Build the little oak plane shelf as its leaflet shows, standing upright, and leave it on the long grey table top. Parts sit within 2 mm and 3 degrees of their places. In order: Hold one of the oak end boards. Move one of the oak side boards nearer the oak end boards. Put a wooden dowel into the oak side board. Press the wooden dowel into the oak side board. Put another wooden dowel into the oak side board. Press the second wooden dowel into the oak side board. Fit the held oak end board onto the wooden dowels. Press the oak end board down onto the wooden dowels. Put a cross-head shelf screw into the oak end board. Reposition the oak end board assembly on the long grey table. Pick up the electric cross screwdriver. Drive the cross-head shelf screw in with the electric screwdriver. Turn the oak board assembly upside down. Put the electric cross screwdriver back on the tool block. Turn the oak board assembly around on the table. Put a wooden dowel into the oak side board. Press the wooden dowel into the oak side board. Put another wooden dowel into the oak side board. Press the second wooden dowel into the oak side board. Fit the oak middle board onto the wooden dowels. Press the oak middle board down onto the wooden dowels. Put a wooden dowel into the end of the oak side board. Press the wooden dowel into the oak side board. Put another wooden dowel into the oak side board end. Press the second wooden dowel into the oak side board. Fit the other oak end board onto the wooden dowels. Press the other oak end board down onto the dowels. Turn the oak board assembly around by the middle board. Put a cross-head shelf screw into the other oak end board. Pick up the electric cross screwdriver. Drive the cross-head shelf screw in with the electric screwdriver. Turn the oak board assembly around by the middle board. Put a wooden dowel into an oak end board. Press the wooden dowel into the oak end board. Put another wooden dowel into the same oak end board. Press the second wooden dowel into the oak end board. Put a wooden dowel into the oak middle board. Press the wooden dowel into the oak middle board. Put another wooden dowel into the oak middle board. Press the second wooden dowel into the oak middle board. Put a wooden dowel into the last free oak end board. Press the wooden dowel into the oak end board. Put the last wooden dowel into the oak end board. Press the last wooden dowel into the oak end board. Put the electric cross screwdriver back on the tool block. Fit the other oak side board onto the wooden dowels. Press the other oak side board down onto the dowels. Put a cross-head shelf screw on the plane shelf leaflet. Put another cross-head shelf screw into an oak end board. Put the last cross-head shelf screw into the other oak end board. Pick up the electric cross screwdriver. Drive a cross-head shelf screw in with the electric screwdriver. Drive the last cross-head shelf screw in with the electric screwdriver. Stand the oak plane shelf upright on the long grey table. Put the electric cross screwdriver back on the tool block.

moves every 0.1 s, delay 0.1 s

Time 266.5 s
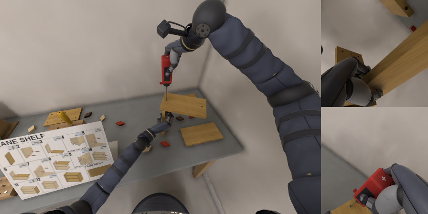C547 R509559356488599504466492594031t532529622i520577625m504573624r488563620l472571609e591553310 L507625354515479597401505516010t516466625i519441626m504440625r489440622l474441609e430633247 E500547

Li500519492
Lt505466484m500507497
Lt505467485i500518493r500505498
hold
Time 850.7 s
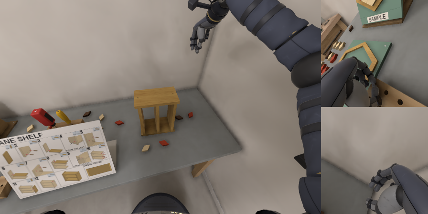C547 R542552391500600500483500598021t516529624i524565625m506565625r490540566l478539559e590532306 L279659271500600500593500462001t517466606i519444607m506456574r490459566l479461559e370589228 E500547

Lm500500499
Ll500500499
hold
L500499500e502502500
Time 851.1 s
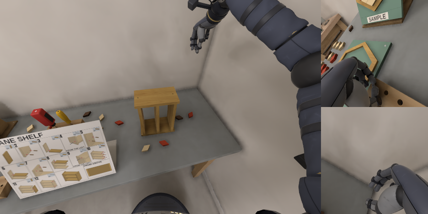C547 R542552391500600500483500598021t516529624i524565625m506565625r490540566l478539559e590532306 L279659271500600500593500462000t517466606i519445607m506456573r490459565l479461558e370589228 E500547

L500497500e503504500
L500494500e503502497
L500491500e501500495
L501489500e500499493
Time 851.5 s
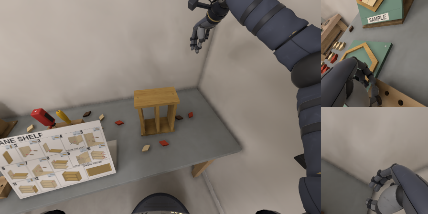C547 R542552391500600500483500598021t516529624i524565625m506565625r490540566l478539559e590532306 L279658271500600500593500462000t517465606i519445607m506456573r490460565l478461558e370590228 E500547

L501488500
L500492500
hold
hold
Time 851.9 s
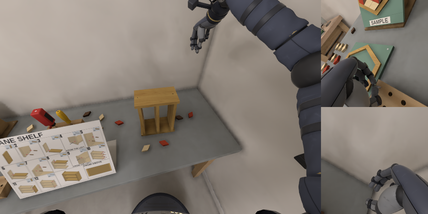C547 R542552391500600500483500598021t516529624i524565625m506565625r490540566l478539559e590532306 L279654271500600500593500462000t517466606i519445607m506456573r490460565l478461558e370589225 E500547

L500491500
L500480500i500501500
L501472500
L502467503500501500500
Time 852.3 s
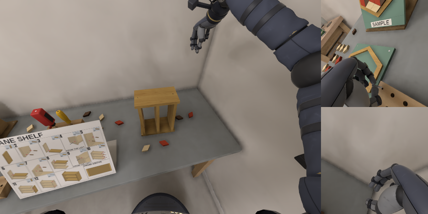C547 R542552391500600500483500598021t516529624i524565625m506565625r490540566l478539559e590532306 L279650271500600500593500462000t517466606i519445607m506456573r490460565l478461558e370588223 E500547

L508465514500505500500
L515466525500509500500
L520469533500512500500
L523471537500513500500
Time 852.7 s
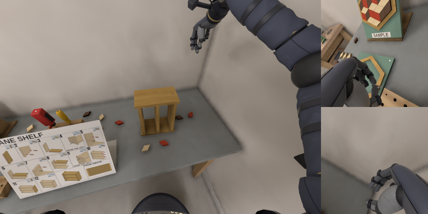C547 R542552391500600500483500598021t516529624i524565625m506565625r490540566l478539559e590532306 L282635277500600500590500456000t517466606i519445608m506456572r490460565l478461558e368584219 E500547

L524471539500514500500
L523471539500514499500
L523471539500514499500
L523471538500514500500e492478511
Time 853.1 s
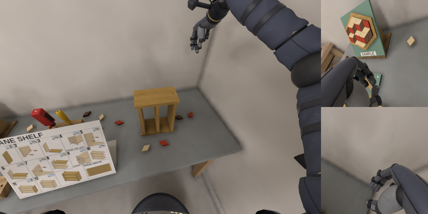C547 R542552391500600500483500598021t516529624i524565625m506565625r490540566l478539559e590532306 L292622294500600500579500438000t517466606i519445608m506456572r490460565l478461558e366579221 E500547

L523472538500515500500e491472512
L524472538500514499500e491467514
L527472537500513499500e493469514
L531473535500513500500e495473513
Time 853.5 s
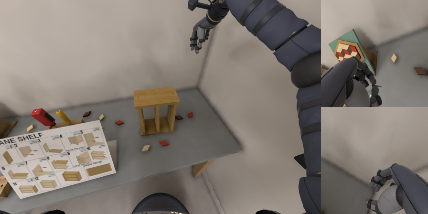C547 R542552391500600500483500598021t516529624i524565625m506565625r490540566l478539559e590533306 L302610311500600500563500423000t517466606i519445608m506456572r490460565l478461558e362567227 E500547

L536477531501512500500e497482509
L541479528501511499500
L544482524500510499500
L546483521500509500500
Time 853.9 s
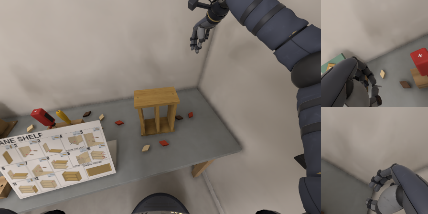C547 R542552391500600500483500598021t516529624i524565625m506565625r490540566l478539559e590532306 L318599325500600500548500412000t517466606i519445608m506456572r490460565l478461558e361558231 E500547

L548486517500508500500
L549487516500508500500
L549487516500508499500
L549486517500508499500
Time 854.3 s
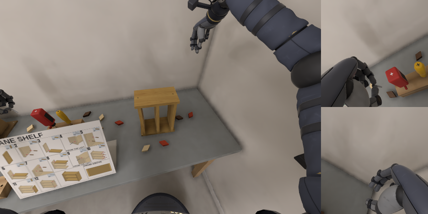C547 R542552391500600500483500598021t516529624i524565625m506565625r490540566l478539559e590532306 L339593334499600500536500407000t517466606i519445608m506456572r490460565l478461558e361556233 E500547

L549487516500507499500
L549487516500507500500
L549488516500508500500
L549487516500508499500
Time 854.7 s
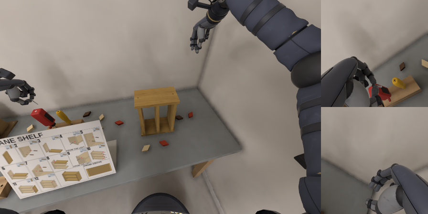C547 R542552391500600500483500598021t516529624i524565625m506565625r490540566l478539559e590532306 L361587341499600500525500403000t517466606i519445608m506456572r490460565l478461558e361552238 E500547

L549487517500508499500e504481521
L549487517500507500500e505477523
L549486516500507500500e507477525
L550488516500508499500e509478526
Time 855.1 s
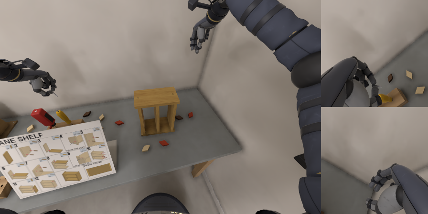C547 R542552391500600500483500598021t516529624i524565625m506565625r490540566l478539559e590533306 L383581348499600500514500401000t517466606i519445608m506456572r490460565l478461558e363544248 E500547

L549487517500508500500
L549487516500507500500
L550488515501507499500
L551490514500507499500e517480528
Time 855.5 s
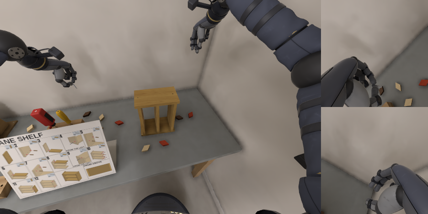C547 R542552391500600500483500598021t516529624i524565625m506565625r490540566l478539559e590532306 L404575356499600500502500400000t517466606i519445608m506456572r490460565l478461558e367533260 E500547

L551492512500506500500e519479528
L552495510500505500500e521482528
L553499507501504500500e522485527
L553501505501503500500e524486526
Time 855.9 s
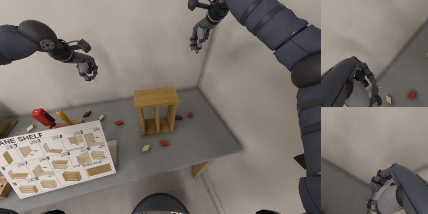C547 R542552391500600500483500598021t516529624i524565625m506565625r490540566l478539559e590533306 L427572361500600500493499400000t517466606i519445608m506456572r490460565l478461558e376525273 E500547

L553503503500503499500e526487526
L553505501e527489526
L552506500500501500500e530489526
L552507500500502500500e533490525
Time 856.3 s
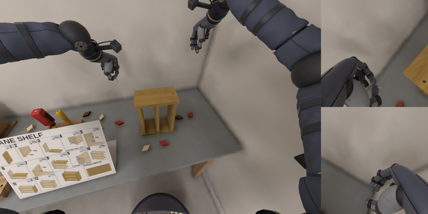C547 R542552391500600500483500598021t516529624i524565625m506565625r490540566l478539559e590532306 L451573363500600500489500401000t517466606i519445608m506456572r490460565l478461558e388519285 E500547

L553507501e535492524
L553506501501501499500e537494524
L553506501501502500500e539495522
L553507500e541497521
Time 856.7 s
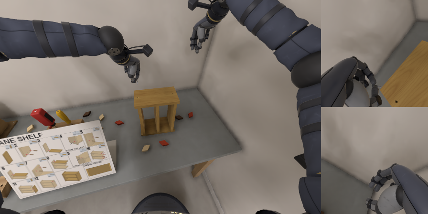C547 R542552391500600500483500598021t516529624i524565625m506565625r490540566l478539559e590532306 L474576363500600500487500401000t517466606i519445608m506456572r490460565l478461558e403515296 E500547

L553506500500501500500e543499519
L553506501500502499500e544501517
L553506501e544503514
L550508500501501500500e544505512
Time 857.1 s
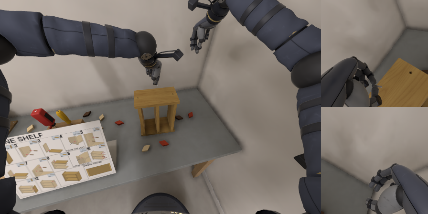C547 R542552391500600500483500598021t516529624i524565625m506565625r490540566l478539559e590533306 L498579363500600500484500401000t517466606i519445608m506456572r490460565l478461558e422515305 E500547

L536515500501501500500e534509510
L521520500e519511507
L508515500e508507504
hold
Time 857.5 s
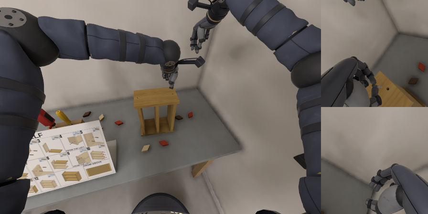C547 R542552391500600500483500598021t516529624i524565625m506565625r490540566l478539559e589532306 L514586364500600500483500401000t517466606i519445608m506456572r490460565l478461558e437518309 E500547

hold
hold
L501503499495500500500
L501507499491500500500
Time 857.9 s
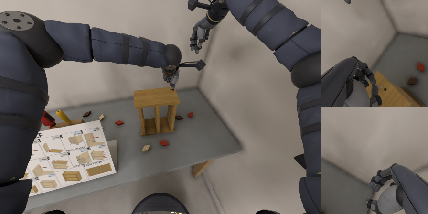C547 R542552391500600500483500598021t516529624i524565625m506565625r490540566l478539559e590533306 L515587364500600500483500401000t517466606i519445608m506456572r490460565l478461558e438519309 E500547

L500506500493500500500
hold
hold
hold
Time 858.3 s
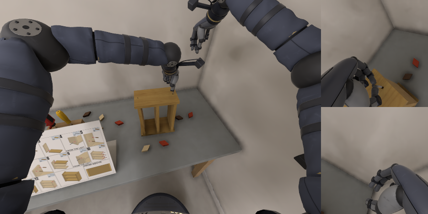C547 R542552391500600500483500598021t516529624i524565625m506565625r490540566l478539559e590533306 L515589363500600491483491402000t517466606i519445608m506456572r490460565l478461558e438522310 E500547

L500500500
L499502501
L499503501
L499504500
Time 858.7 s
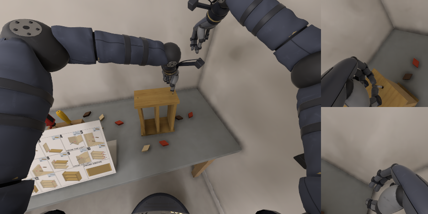C547 R542552391500600500483500598021t516529624i524565625m506565625r490540566l478539559e590533306 L515590363500600491483491402000t517466606i519445608m506456572r490460565l478461558e438522311 E500547

L500504499
L500504499
L500505499
L500505500
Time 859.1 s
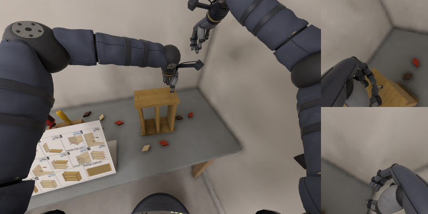C547 R542552391500600500483500598021t516529624i524565625m506565625r490540566l478539559e590533306 L515591363500600491483491402000t517466606i519445608m506456572r490460565l478461558e438523311 E500547

hold
hold
hold
L500503499
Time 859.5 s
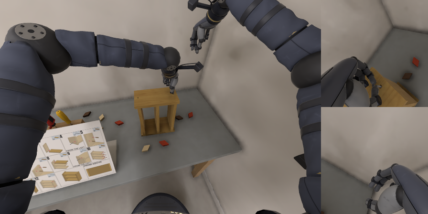C547 R542552391500600500483500598021t516529624i524565625m506565625r490540566l478539559e590533306 L515593363500600491483491402000t517466606i519445608m506456572r490460565l478461558e438523311 E500547

L500506499
L500505500
hold
Lt500499500
